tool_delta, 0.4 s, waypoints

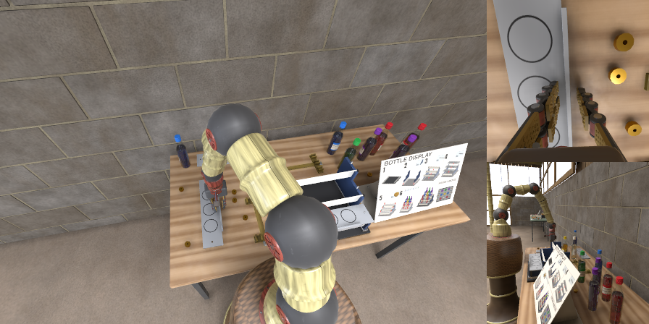R -113 951 507, 1 100 0, 99 -1 17, 28. Base. Camera 1720, 0 77 63, 100 0 0

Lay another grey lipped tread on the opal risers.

R499500501500501500472 B500500500
